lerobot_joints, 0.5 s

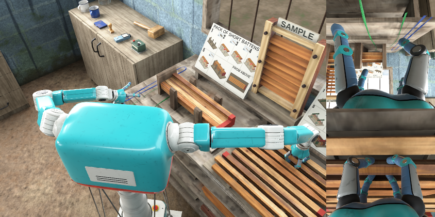R joints 16 93 -62 52 127 -58 132, 228 -791 843, 0 1 -100, -100 -2 0, 40, tips 0 -27 122, 27 0 122, 0 27 122, -27 0 122. L joints 53 51 -67 115 35 -44 -2, 496 94 933, 56 -53 -64, 16 82 -54, 100, tips 0 57 123, 90 0 114, 0 -57 123, -90 0 114. Torso joints 481. Base. Camera -686 -356 2093, 69 16 -71, 16 -98 -6
{"right_j1.pos": 16.1, "right_j2.pos": 93.0, "right_j3.pos": -61.5, "right_j4.pos": 52.0, "right_j5.pos": 126.6, "right_j6.pos": -57.6, "right_j7.pos": 132.3, "right_grip.pos": 32, "right_thumb_x.pos": 0.0, "right_thumb_y.pos": -26.9, "right_thumb_z.pos": 121.8, "right_index_x.pos": 26.8, "right_index_y.pos": 0.0, "right_index_z.pos": 122.1, "right_middle_x.pos": 0.0, "right_middle_y.pos": 26.8, "right_middle_z.pos": 122.3, "right_ring_x.pos": -27.2, "right_ring_y.pos": 0.0, "right_ring_z.pos": 122.0, "left_j1.pos": 53.0, "left_j2.pos": 51.3, "left_j3.pos": -66.6, "left_j4.pos": 115.3, "left_j5.pos": 35.1, "left_j6.pos": -44.1, "left_j7.pos": -1.7, "left_grip.pos": 79, "left_thumb_x.pos": 0.0, "left_thumb_y.pos": 57.0, "left_thumb_z.pos": 122.9, "left_index_x.pos": 90.0, "left_index_y.pos": 0.0, "left_index_z.pos": 113.8, "left_middle_x.pos": 0.0, "left_middle_y.pos": -56.6, "left_middle_z.pos": 123.2, "left_ring_x.pos": -89.6, "left_ring_y.pos": 0.0, "left_ring_z.pos": 114.2, "t1.pos": 481.3, "forward.pos": 0.0, "left.pos": 0.0, "turn_left.pos": 0.0}

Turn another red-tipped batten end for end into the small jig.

{"right_j1.pos": 16.0, "right_j2.pos": 93.5, "right_j3.pos": -61.5, "right_j4.pos": 52.6, "right_j5.pos": 126.6, "right_j6.pos": -57.5, "right_j7.pos": 132.5, "right_grip.pos": 20, "right_thumb_x.pos": 0.0, "right_thumb_y.pos": -16.9, "right_thumb_z.pos": 117.6, "right_index_x.pos": 10.6, "right_index_y.pos": 0.0, "right_index_z.pos": 115.8, "right_middle_x.pos": 0.0, "right_middle_y.pos": 10.6, "right_middle_z.pos": 115.9, "right_ring_x.pos": -12.4, "right_ring_y.pos": 0.0, "right_ring_z.pos": 116.1, "left_j1.pos": 53.0, "left_j2.pos": 51.4, "left_j3.pos": -66.6, "left_j4.pos": 115.3, "left_j5.pos": 35.0, "left_j6.pos": -44.1, "left_j7.pos": -1.7, "left_grip.pos": 79, "left_thumb_x.pos": 0.0, "left_thumb_y.pos": 56.5, "left_thumb_z.pos": 122.7, "left_index_x.pos": 94.0, "left_index_y.pos": 0.0, "left_index_z.pos": 110.2, "left_middle_x.pos": 0.0, "left_middle_y.pos": -56.3, "left_middle_z.pos": 123.0, "left_ring_x.pos": -93.2, "left_ring_y.pos": 0.0, "left_ring_z.pos": 111.3, "t1.pos": 481.4, "forward.pos": 0.0, "left.pos": -0.2, "turn_left.pos": 0.0}
